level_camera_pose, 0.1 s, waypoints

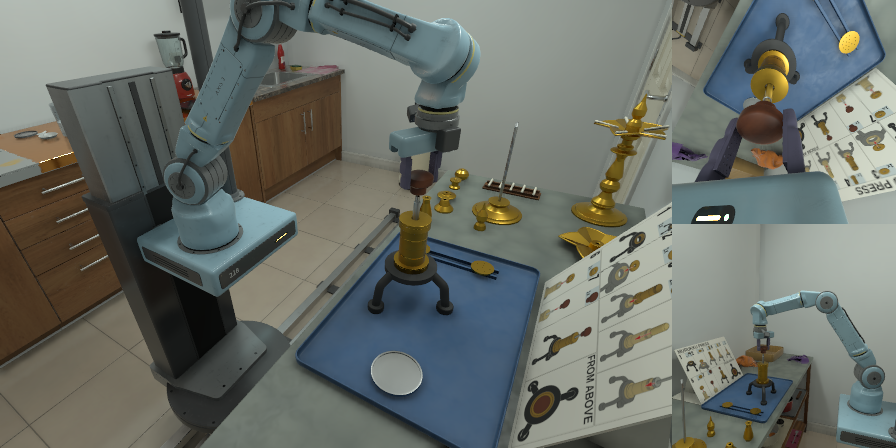R 159 274 601, 0 100 1, 91 -1 41, 46. Base. Camera 552, -1 52 85, 100 3 0
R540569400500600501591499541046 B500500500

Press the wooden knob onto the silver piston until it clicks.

R540572400500600501591499541036
